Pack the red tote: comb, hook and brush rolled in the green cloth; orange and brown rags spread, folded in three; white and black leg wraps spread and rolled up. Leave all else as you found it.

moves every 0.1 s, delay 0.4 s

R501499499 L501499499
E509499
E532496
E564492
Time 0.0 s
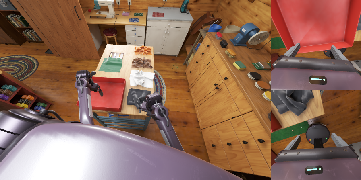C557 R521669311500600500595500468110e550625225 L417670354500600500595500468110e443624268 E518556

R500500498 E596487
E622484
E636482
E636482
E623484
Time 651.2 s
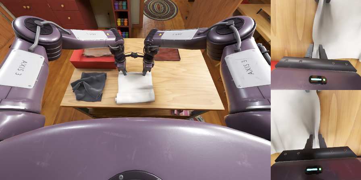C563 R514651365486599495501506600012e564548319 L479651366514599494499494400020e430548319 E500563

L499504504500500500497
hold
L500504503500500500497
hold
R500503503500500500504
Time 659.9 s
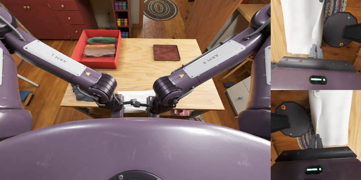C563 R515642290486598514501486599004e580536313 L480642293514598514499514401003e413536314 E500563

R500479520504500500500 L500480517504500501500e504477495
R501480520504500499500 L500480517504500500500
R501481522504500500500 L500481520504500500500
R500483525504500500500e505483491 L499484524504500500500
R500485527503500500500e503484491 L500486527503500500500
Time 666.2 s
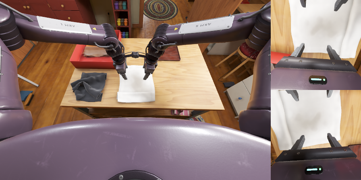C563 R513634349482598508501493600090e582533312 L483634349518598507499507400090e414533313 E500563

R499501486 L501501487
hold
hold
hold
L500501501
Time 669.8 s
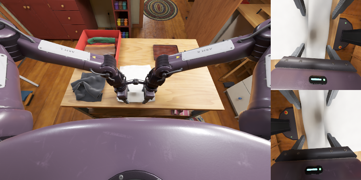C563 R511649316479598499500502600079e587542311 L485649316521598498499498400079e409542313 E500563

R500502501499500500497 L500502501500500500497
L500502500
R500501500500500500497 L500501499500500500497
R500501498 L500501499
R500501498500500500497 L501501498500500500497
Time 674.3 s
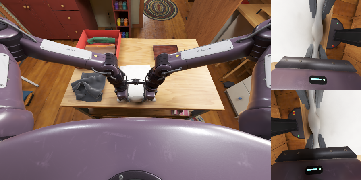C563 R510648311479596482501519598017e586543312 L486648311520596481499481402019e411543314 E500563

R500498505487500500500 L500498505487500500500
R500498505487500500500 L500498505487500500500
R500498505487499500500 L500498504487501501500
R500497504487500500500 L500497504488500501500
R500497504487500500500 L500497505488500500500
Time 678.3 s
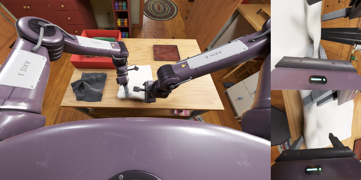C563 R511641320479587544501455589089e586540311 L486643316520570431499430429018e431548320 E500563

hold
R502503504501500500497
hold
R502504502500500500497
hold
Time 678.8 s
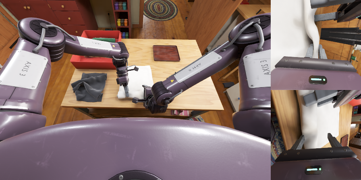C563 R511643322480573566501433574082e577544315 L486643316520570431499430429018e431548320 E500563

R501503502499500500497
hold
hold
hold
hold
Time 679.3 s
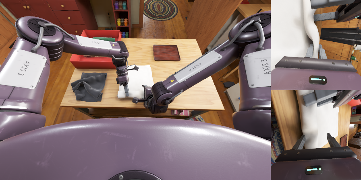C563 R511643322480572566501433574073e577544315 L486642316520570431499430429018e431548320 E500563

R502503503
hold
hold
R502503502
hold
hold
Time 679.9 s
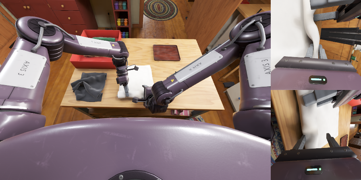C563 R511643322480573566502433574073e577543315 L486642316520570431499430429018e431548320 E500563

R502503502500500500497
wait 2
R501503502500500500497
hold
R502503503500500500497
hold
R501503502500500500497
hold
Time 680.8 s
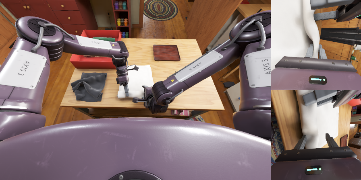C563 R511643322480572566502433574068e577544315 L486642316520570431499430429018e431548320 E500563

R502503502500500500497
hold
R502503502499500500497
hold
R501502502500500500497
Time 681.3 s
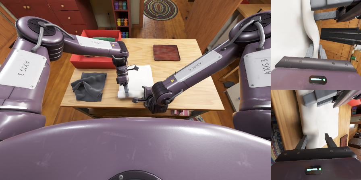C563 R511643322480572566502433574059e576543315 L486642316520570431499430429018e431548320 E500563

hold
R502503502500500500497
hold
R501503502500500500497
hold
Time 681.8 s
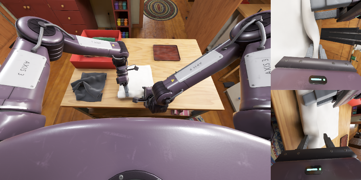C563 R511643322480573566501433574053e577543315 L486642316520570431499430429018e431548320 E500563

hold
hold
R502503502500500500497
hold
R502503502500500500497
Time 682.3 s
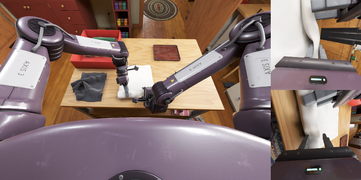C563 R511643322480572566502433574047e577544315 L486642316520570431499430429018e431548320 E500563

hold
R501503502499500500497
hold
R502503503500500500497
hold
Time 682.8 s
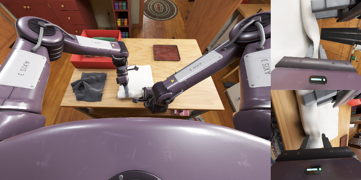C563 R511643322480572566502433574041e577544315 L486642316520570431499430429018e431548320 E500563

R501503502500500500497
hold
R502503502500500500497
hold
R502503502500500500497
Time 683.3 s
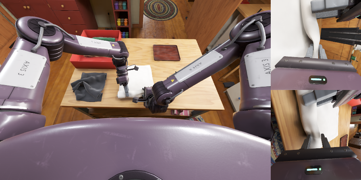C563 R511643322480572566502433574032e577543315 L486642316520570431499430429018e431548320 E500563

hold
R501503502499500500497
hold
R502503502500500500497
hold
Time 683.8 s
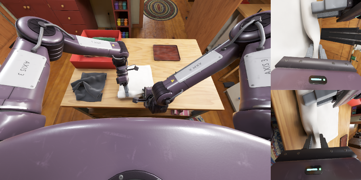C563 R511643322480572566502433574026e577543315 L486642316520570431499430429018e431548320 E500563

R501502502500500500497
hold
hold
hold
hold
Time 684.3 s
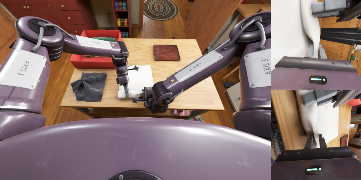C563 R511643322480572566502433574017e577544315 L486642316520570431499430429018e431548320 E500563

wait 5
L500501503499500500520
L500501503499500500540
L499501504
L499500504
hold
R502503502499500500500 L500502502501500500535
R501504501492500500500 L499501503507500500500
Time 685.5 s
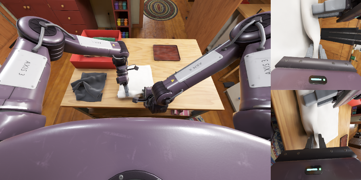C563 R511643322480572566502433574017e577544315 L486642316520569430499429429022e431548320 E500563

R501504500485500500500 L499500505514500500520
R501503499482500500500e526500490 L499499506518500500500e465483490
R500503499482499500500e525506490 L499498506518500500510
R501504499482499500500 L499498504518500500500
R500503499482500500500 L499498504518500500500
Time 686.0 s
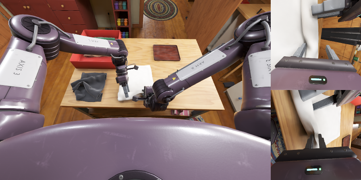C563 R511643321480579557502442581017e581542313 L486641317520576439499437422085e425546318 E500563

R500502499482500500500 L499498504517500500500
R499502499482500500500 L499500502517500500500
R500503499482500500500 L500501502518500500500
R500502498481500500500 L500502501518500500500
R500502498481500500500e498497501 L500502501518500500500
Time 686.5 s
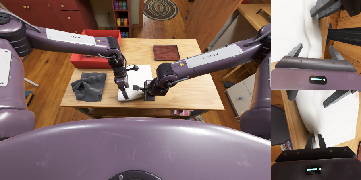C563 R511643320479594527501473596017e590543309 L485639319520593468499468405095e413539314 E500563

R499502498482500500500 L500501502517500500497
R500501499482500500500 L500502502517500500500e497492497
R500501499482500500500 L500502501518500500500
R500501498482500500500 L500502501518501500500
R499501498482500500500 L500503502518500500497
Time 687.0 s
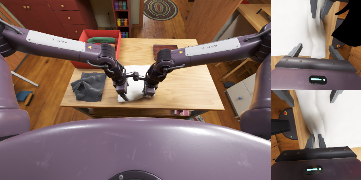C563 R511644319479598493501507600017e589543310 L485639319520598502499502400095e407537311 E500563

R499501499482500500500 L501505503518500500500
R500501499482500500500 L501507504518500500497
R501501499482500500500 L501507505517500500500
R500501499482500500500 L501506506517500500497e521509510
R500500499482500500500e480502506 L500507507518500500500
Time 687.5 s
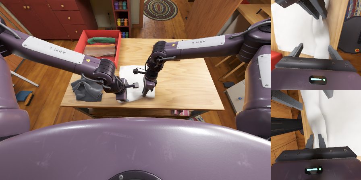C563 R511643317479590461501540591017e582546314 L485640320521591535499536407089e409537312 E500563

R500500500483500500500 L499507507517500500497
R500501501490500500500 L499505506511500500500
R500502501496500500500 L498506505504500500497
R500502502 L498507505
L498506505500500501497
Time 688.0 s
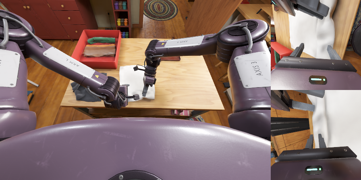C563 R511642316478572434501568573017e568549318 L486642322521575563499564423079e418543317 E500563

hold
hold
hold
hold
R500502503
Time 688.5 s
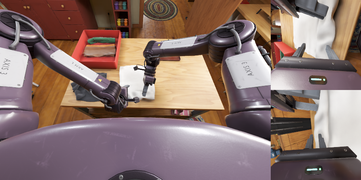C563 R511642316478569431501571571017e566550318 L486642322521573565499567426072e420543317 E500563

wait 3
R500499503505499500505 L497501499498499501496
R500496505510499500509 L496496495496499501500e488517497
R500494505511500499500 L496493493495499501500e493513498
R500493504511500499513 L497491492495499501500
R500493504511500500500 L496491493496499501496
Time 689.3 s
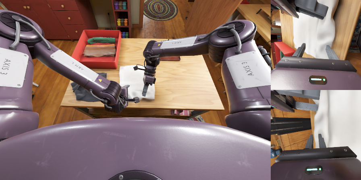C563 R511642316478570432501570572017e568549318 L486642322521573565499567425072e419545317 E500563

R501495505511500499500 L496493494496499501500
R502498502512499499500 L496497497495499501496
R503501500514499499503 L496501501494500501500
R503502499515500499500 L496503502494500501496
R503502499516500499500 L497503501494499500500
